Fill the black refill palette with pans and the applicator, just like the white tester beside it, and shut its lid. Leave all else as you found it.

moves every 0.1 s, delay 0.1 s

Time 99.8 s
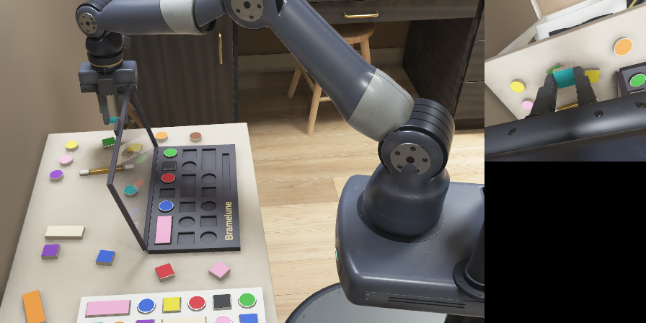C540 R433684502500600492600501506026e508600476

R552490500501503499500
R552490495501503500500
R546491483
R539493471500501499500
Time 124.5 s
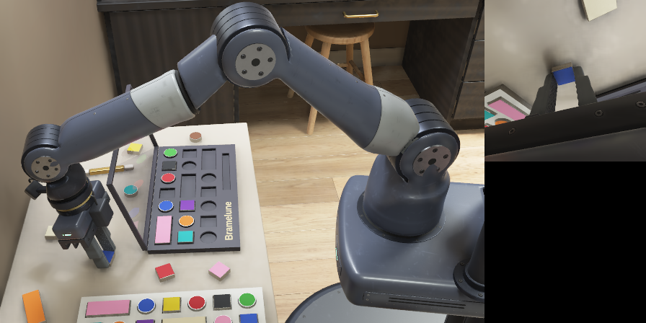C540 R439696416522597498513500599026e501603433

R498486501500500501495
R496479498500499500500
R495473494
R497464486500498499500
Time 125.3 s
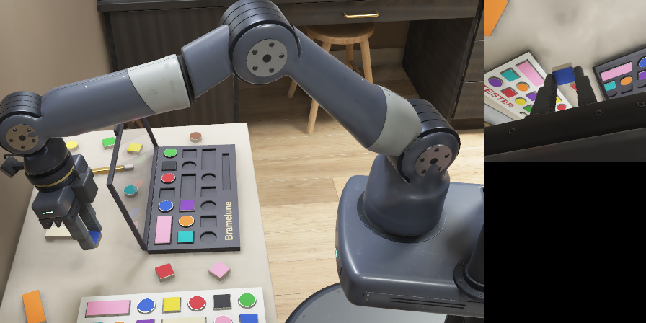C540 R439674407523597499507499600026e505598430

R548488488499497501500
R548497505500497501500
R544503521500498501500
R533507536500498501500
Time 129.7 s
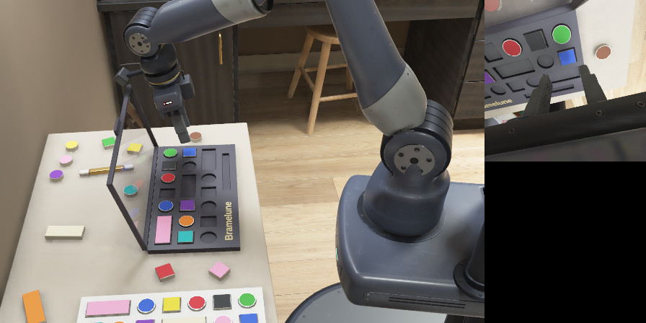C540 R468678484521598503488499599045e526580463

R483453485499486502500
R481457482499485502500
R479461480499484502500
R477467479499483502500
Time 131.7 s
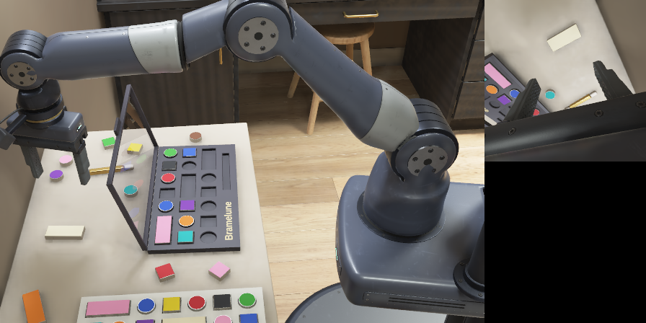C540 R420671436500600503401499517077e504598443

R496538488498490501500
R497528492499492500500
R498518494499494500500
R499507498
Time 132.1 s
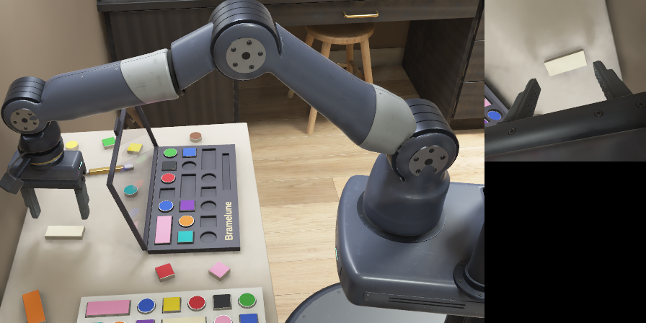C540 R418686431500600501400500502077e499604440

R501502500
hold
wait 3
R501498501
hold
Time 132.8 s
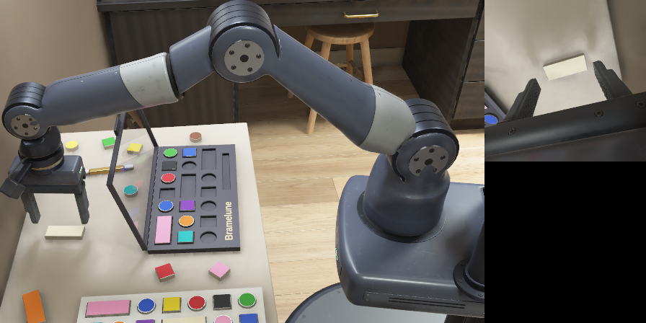C540 R417688431499600500400499501077e499605440

hold
R501499501
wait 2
R501507501
R501515501
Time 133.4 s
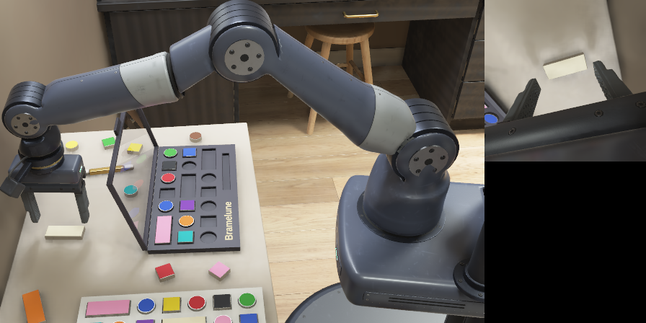C540 R417688431499600500400499501077e499605440

R502518501
R502514501
R501509501
R501506501
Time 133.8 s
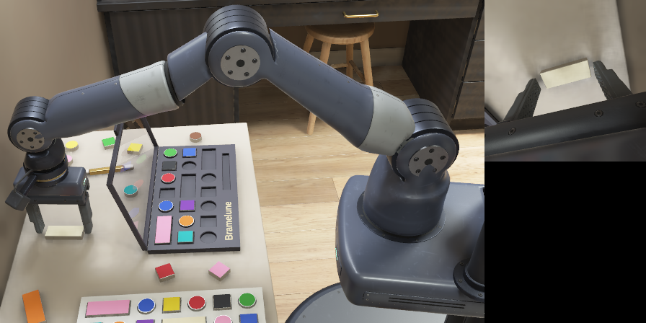C540 R418695431499600500400499501077e497607440

hold
R501500500
R501499500500500500486
hold
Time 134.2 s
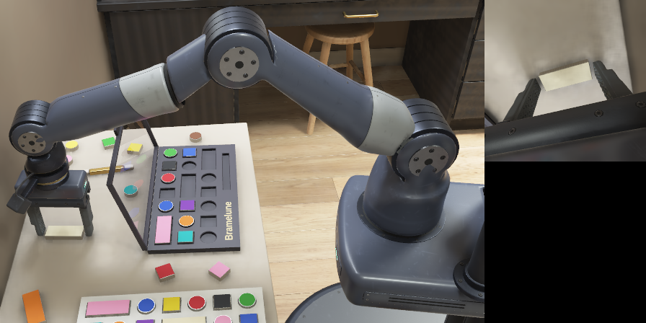C540 R418696431499600500400499501076e497607440

hold
hold
R501498501
R501493501500500500494
R501487499
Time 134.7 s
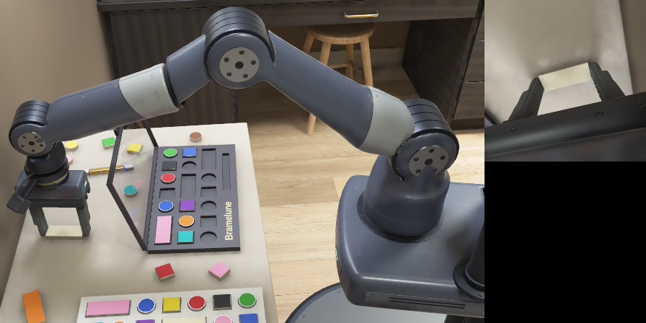C540 R418696431499600500400499501066e497607440

R502484493500502501500
R506483484500506500500
R513481470501511500500
R519481459501515500500
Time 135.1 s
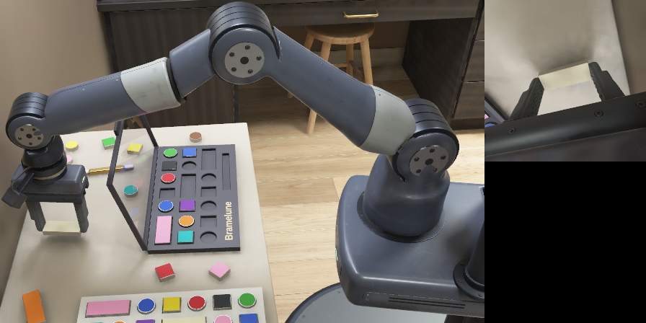C540 R419690428499600500400499505066e499605439

R525482457501517500500
R529484459501518499500
R532487465501518499500
R536489471500518500500
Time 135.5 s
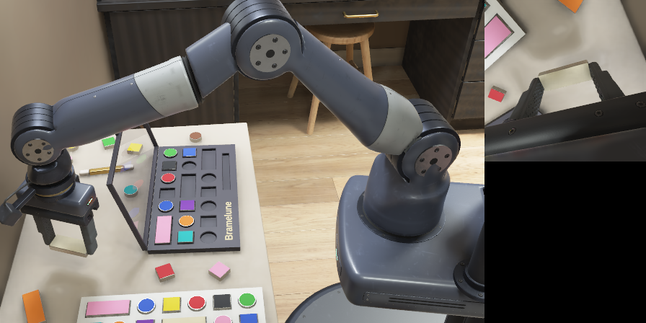C540 R429683410500600502404499530066e507597430

R539491479499519500500
R540493486499519500500
R541496494500518500500
R541498502500518500500
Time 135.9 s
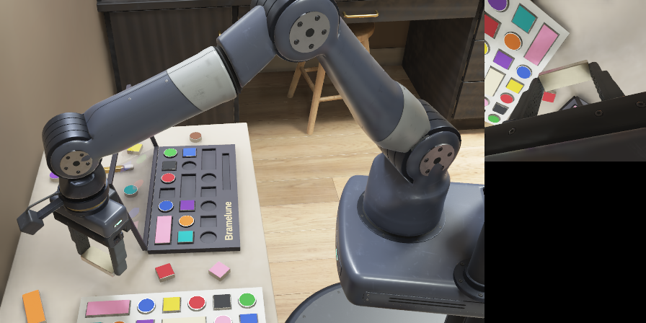C540 R445679400500600502417499556066e518587427

R539500512499519500500
R536502521499519500500
R532504530499519500500
R528505538499518500500
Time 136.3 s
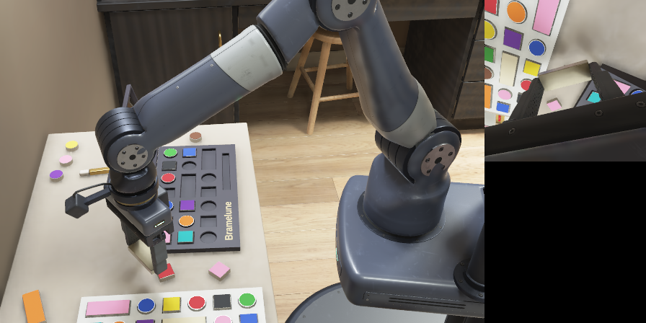C540 R462680404500600501436499577066e530578431

R522506546500518500500
R516507551500518501500
R510508553500517501500
R506509554500515500500
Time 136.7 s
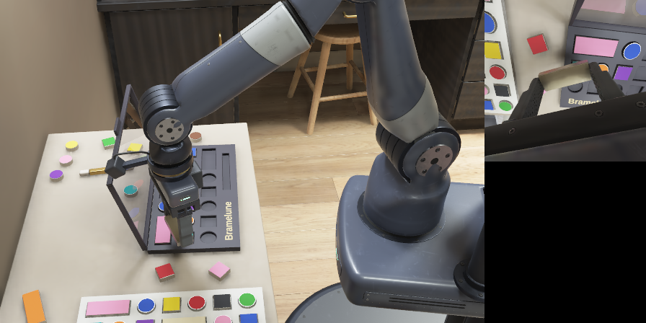C540 R472683423499600500460500591066e537573439

R502509555500515500500
R499509553501514500500
R498509549501513500500
R498509541501511500500
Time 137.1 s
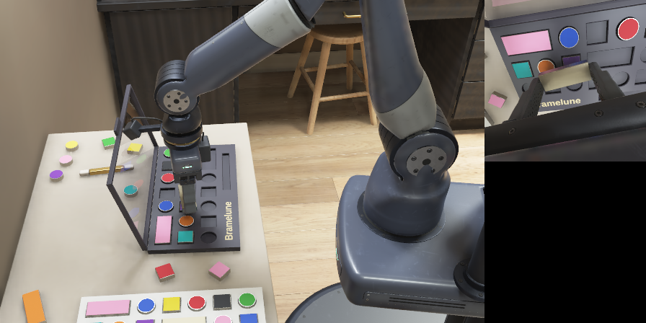C540 R472687447499600500482500598066e537573448

R498507531500508500500
R498505521500505500500
R499502510
R500500503
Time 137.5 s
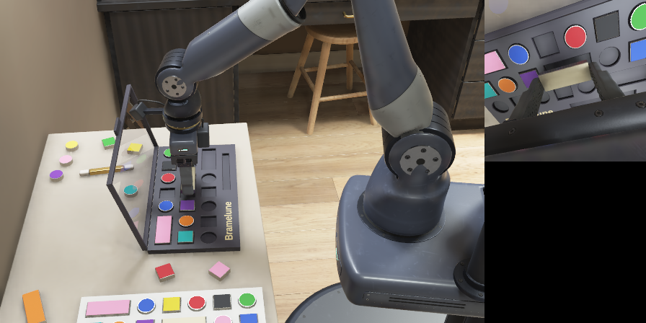C540 R471690461500600500495500600066e534575453

hold
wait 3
R500500499
hold
hold
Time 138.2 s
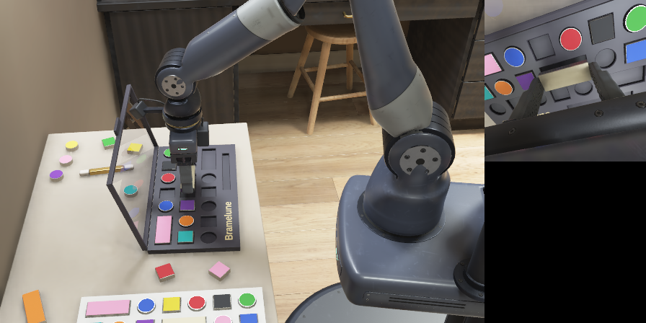C540 R471690462500600500495500600066e533575454

hold
R500503500
R500506500
R501507500
R501506501
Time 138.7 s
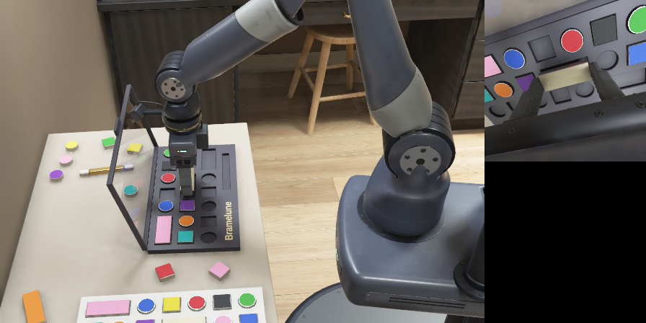C540 R471692462500600500495500600066e532575454

R501505501
R501504500500501500510
R500502500500501500504
R500500500
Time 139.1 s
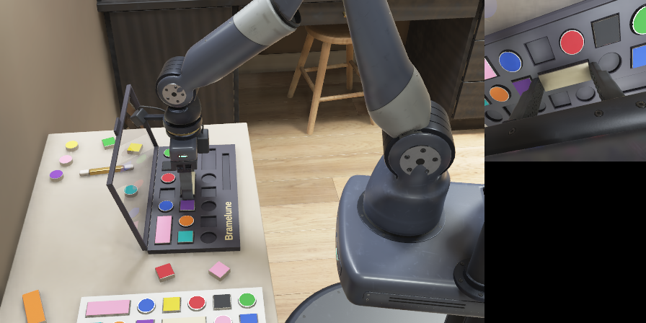C540 R471694462500600500495500600067e531576454

R501494500
R500487501
R497479503
R492472505500499501467
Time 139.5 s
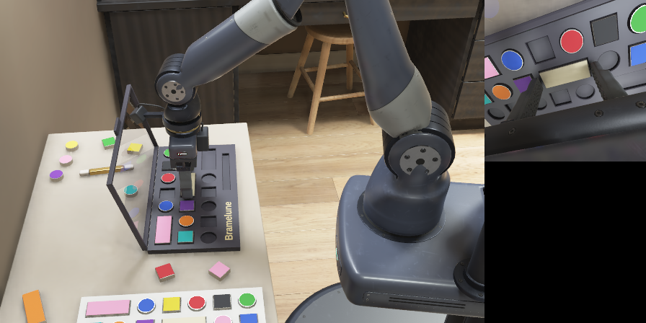C540 R471692462500600500495500600070e532575454

R487464509
R483457513500500501500
R481455514500500501500
R479454514500499502500
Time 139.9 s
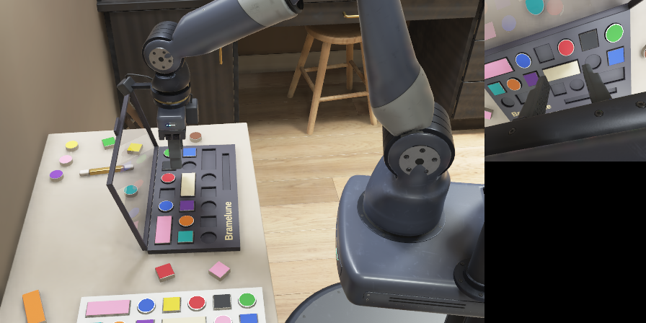C540 R465677465498600500495500600044e537573454

R477456515
R475458515500500502500
R470463516500500502500
R464470517500500502500
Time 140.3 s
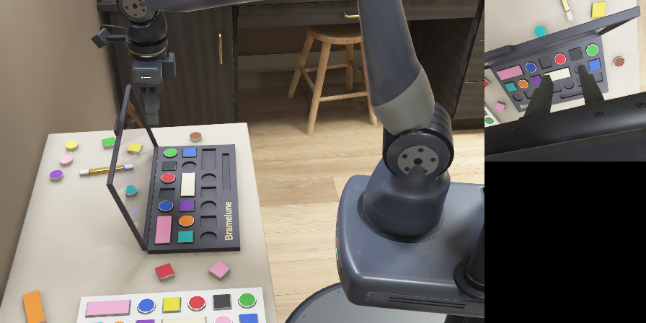C540 R455657471496600500494500600037e537573456

R459488516500500502500
R456506513500500502500
R457522510500500502500
R461532508500500502500
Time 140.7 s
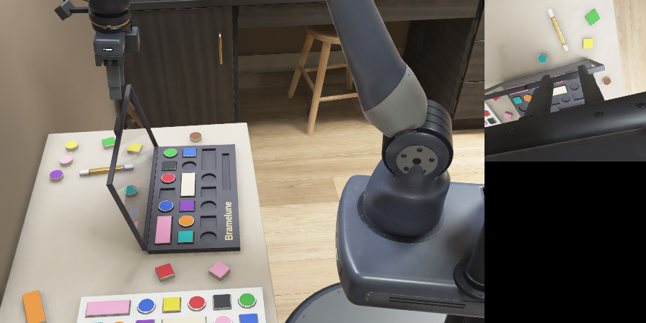C540 R438651478493600500494500600037e523581460

R465537506500500502500
R467540504500500502500
R469541503500501502500
R470541504500501503500
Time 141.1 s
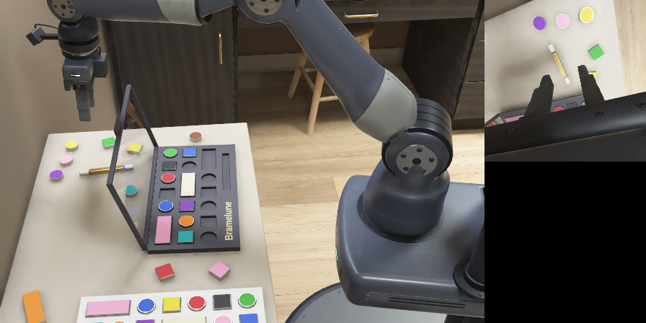C540 R421666480491600500494500600037e508595463

R473537504
R478531503500500502500
R484524502500500502500
R490515502
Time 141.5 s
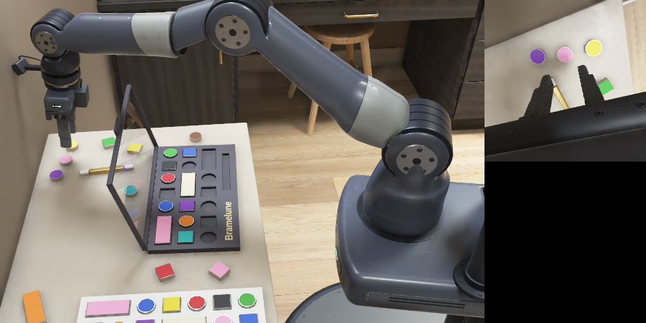C540 R409683482489599499495500600037e497609465

R495507501
hold
hold
hold
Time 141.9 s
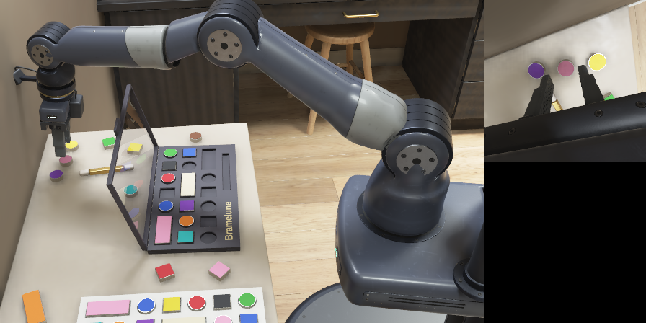C540 R406688482488599500495500600037e495614465

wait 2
R500507501
R499515501
R499517500
R499514500
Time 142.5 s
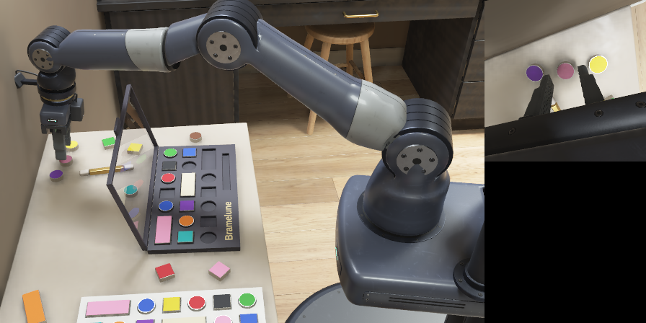C540 R406691482488599500495500600037e494615466

R500510500
R500506500
R501502500
hold
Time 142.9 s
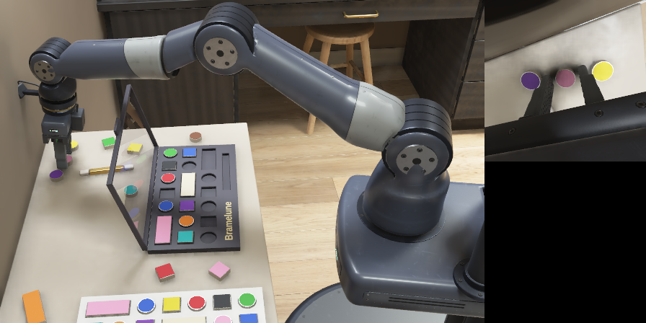C540 R405696482488599500495500600037e493618466

R501499500
R501499500500500501485
hold
hold
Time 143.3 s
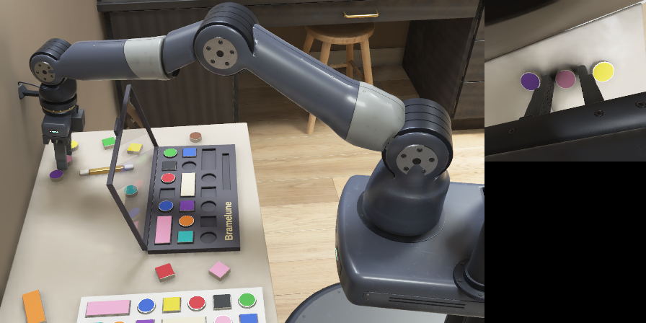C540 R405696482487599500495500600032e493617466

hold
hold
R501493500500500500495
R502486501
R503481505
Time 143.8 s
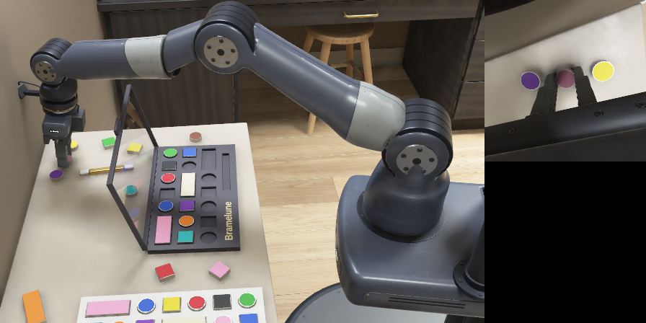C540 R405695482487599500495500600026e493617466

R506478512500499499500
R513471521500498498500
R521467528500498498500
R531466529500498499500
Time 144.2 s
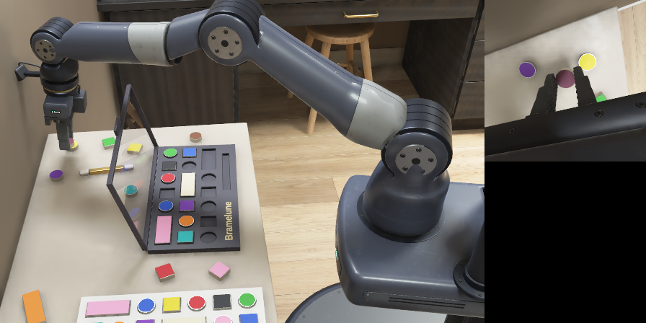C540 R408685487488599499494500600026e496613468

R538472526500498499500
R544477523
R548483520500499499500
R551490515
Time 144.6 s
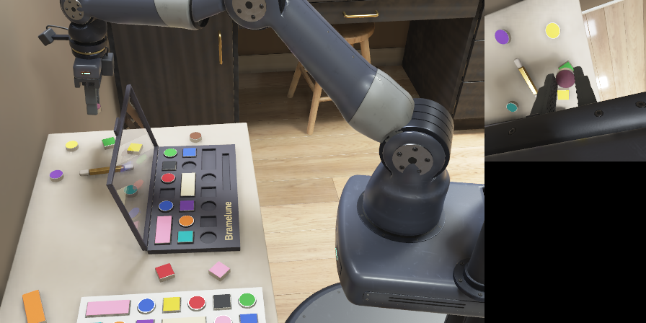C540 R423673499489599499491500600026e508598472

R553496510
R553503503500500500500
R551509495500501501500
R546516483
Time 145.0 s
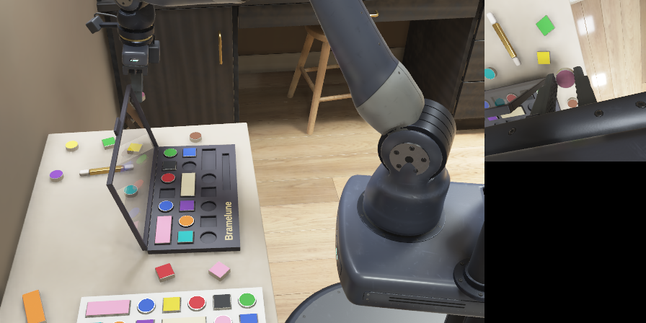C540 R446671504489599499490500600026e524583471

R539521473500502500500
R530524465500502500500
R523525459500502501500
R517523460
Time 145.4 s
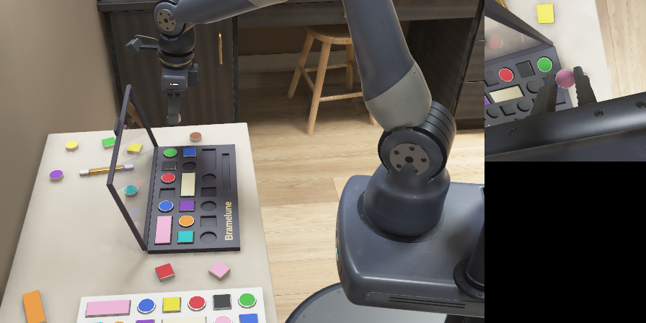C540 R463680494488599500493499600026e535576465

R513519466500501500500
R509514475
R506509484499501500500
R504504492
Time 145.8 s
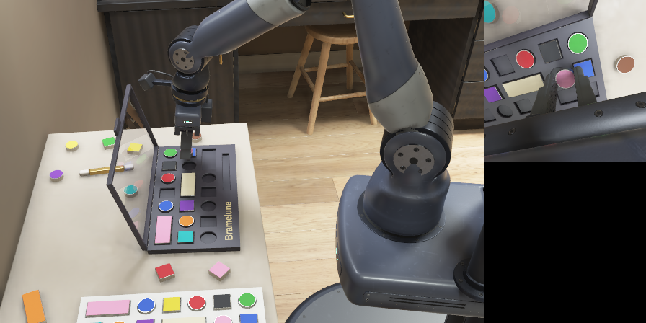C540 R469689479487599500495499600026e536574460

hold
hold
R500500500
hold
R500503500
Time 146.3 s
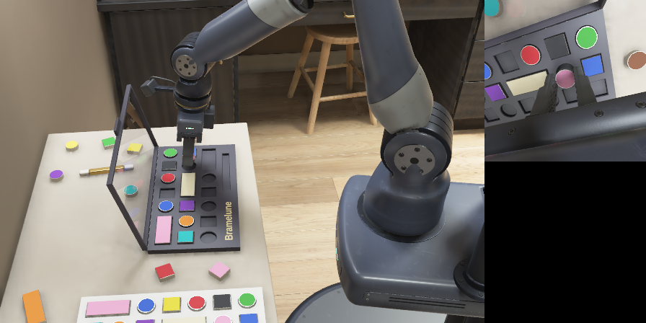C540 R470690477488599500495500600026e536574459

R500506501
R501507501
R501506500
R500505500
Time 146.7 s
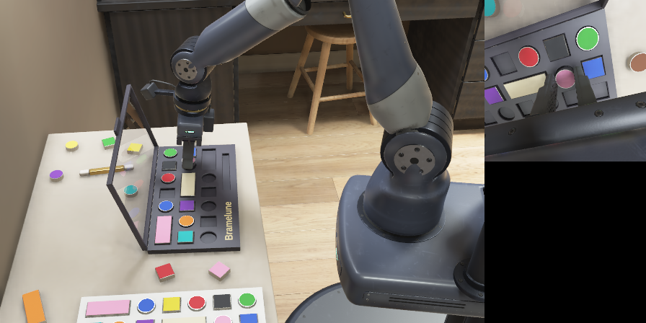C540 R470692477488599500495500600026e535575460

R500504500500500500510
R501502500500500500504
R501499500
R501494500
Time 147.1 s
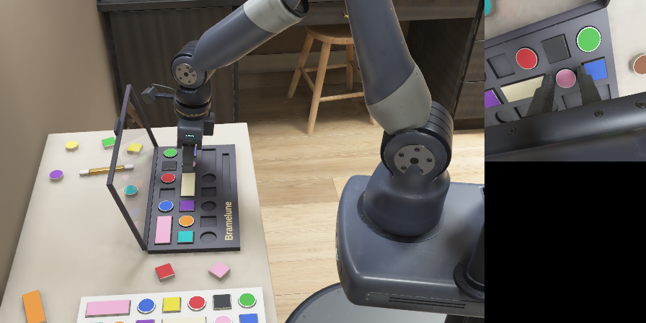C540 R470694477488599500495500600030e533575460

R501486500
R501475500
R500468501500500501503
R500471501
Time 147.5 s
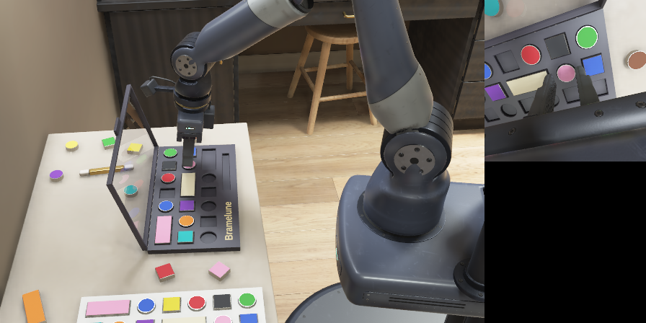C540 R470688477488599500495500600030e537573459

R501478500
R500488500
hold
hold
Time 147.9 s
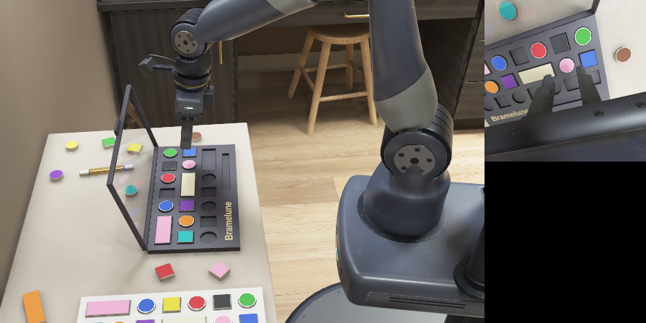C540 R470679477487599500495500600033e543571457

R501500500
hold
hold
R503492493500502498500
R505483485500505497500
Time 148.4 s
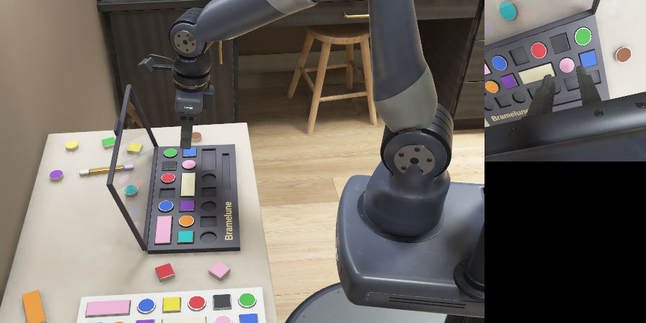C540 R470678476487599500496500600033e543571457

R506476476500507496500
R508472469500510494500
R510470464500511493500
R512471461499512493500
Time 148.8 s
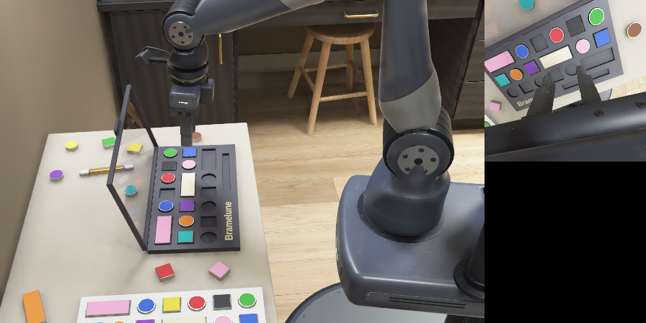C540 R473667465495600501508499600033e548569453

R512474459498513492500
R512477457497514492500
R512480455497514492500
R512483452497515491500
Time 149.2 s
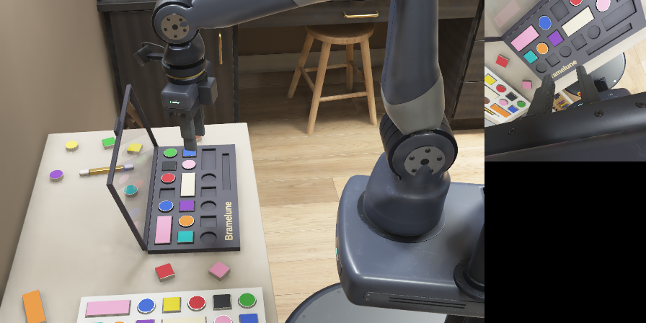C540 R478656446506600499528500596033e553568448

R512488452496515492500
R512492453495515492500
R512496452495515492500
R511499452495515493500
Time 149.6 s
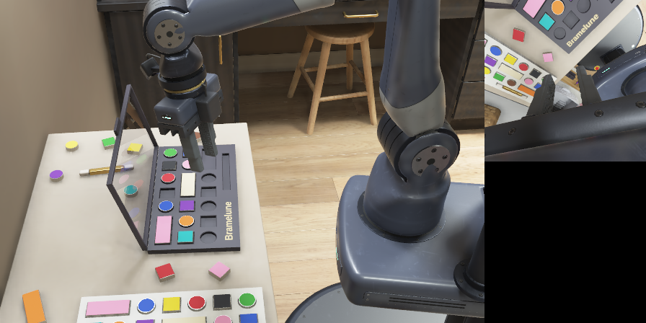C540 R484651425517598491549499587033e553568445

R512501451494515493500
R512503452493514493500
R510505457494513494500
R508506463494512495500
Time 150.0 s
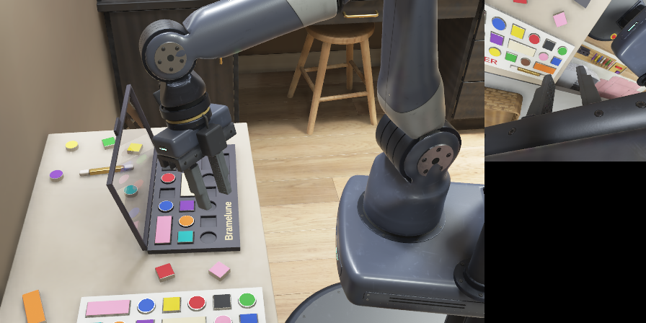C540 R489652404524595479567499574033e551568441

R506505473495509497500
R504503482497506498500
R502501491
hold
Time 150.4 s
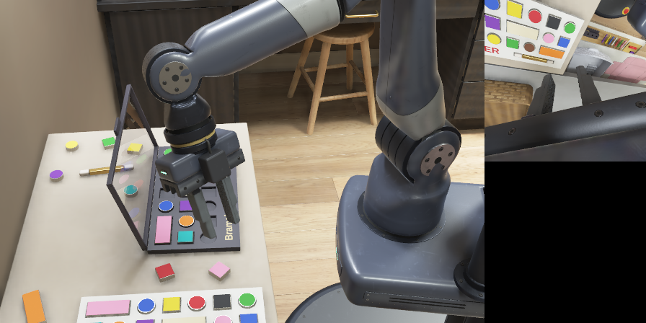C540 R491654393525592471575500566033e550569439

hold
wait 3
R501500502
hold
hold
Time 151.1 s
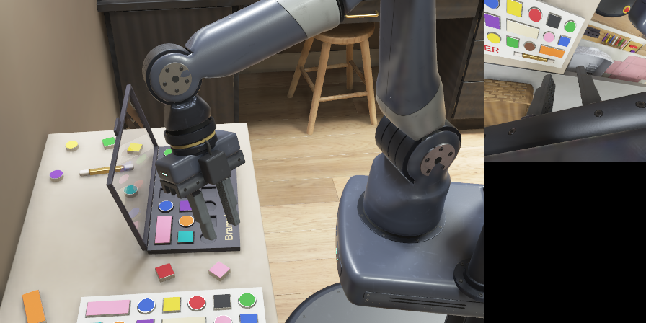C540 R491654393525592471575500566033e550569439

hold
R494507504501502501504
R487515508504504503500
R480522512506506505500
R475525516508507506500
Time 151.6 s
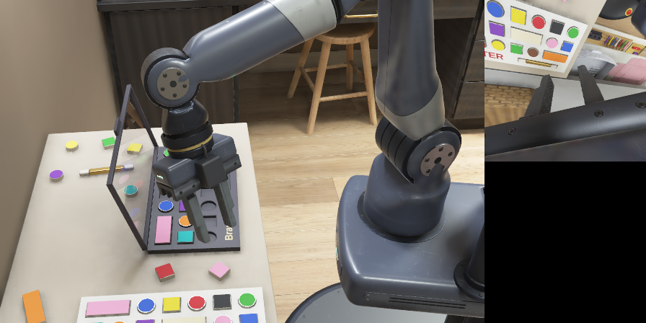C540 R489658394523593473577500564037e548569438

R472528518509508507500
R471531518510509507500
R473531518510509507500
R474532517510509506500
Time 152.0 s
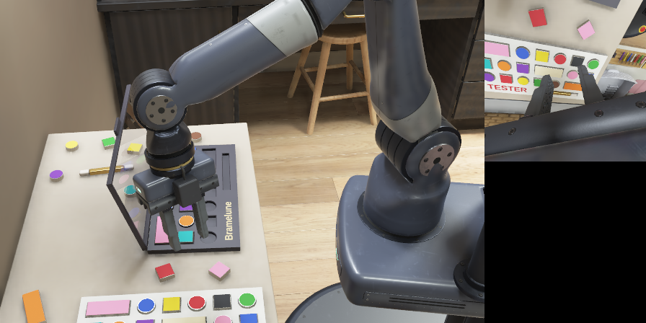C540 R477670401511598483584500554037e540572436

R478530515509508505500
R483527512508507505500
R490520508506505504500
R495514505505503503500
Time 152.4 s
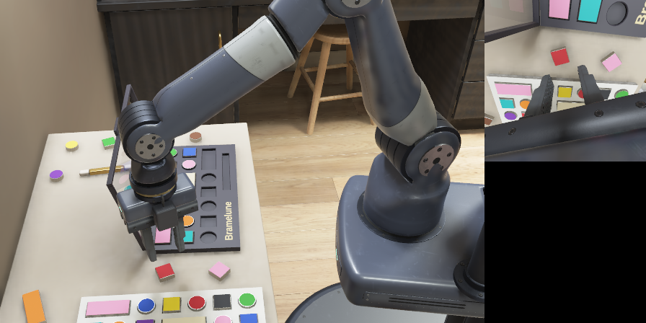C540 R467683407502600496590500543037e531577433

R498507502
hold
hold
R501498501500501500500
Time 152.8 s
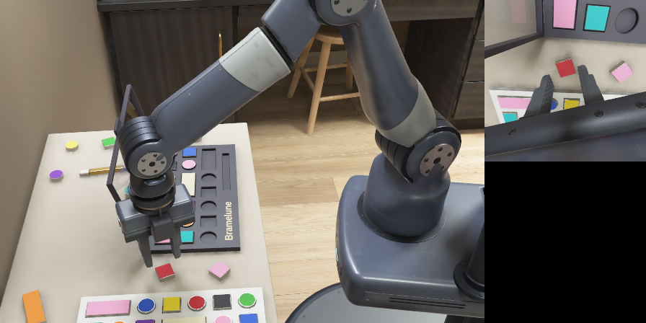C540 R465688409500600500591500540037e529579432

hold
hold
R501508500500499500500
R501516499500498500500
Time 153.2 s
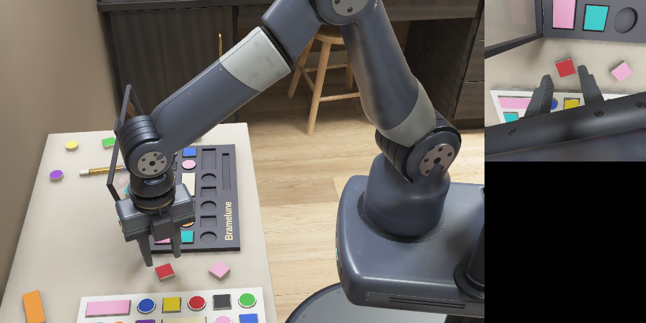C540 R465687409500600500592500540037e529578432

R501517499
R501514500
R501510501
R501506501
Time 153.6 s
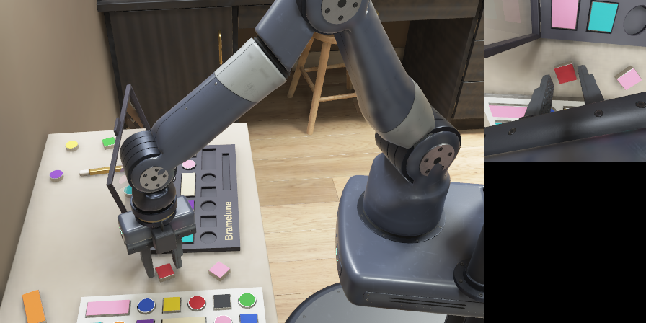C540 R465694408500600501591500541037e526581430

hold
hold
R500499501500500500486
hold
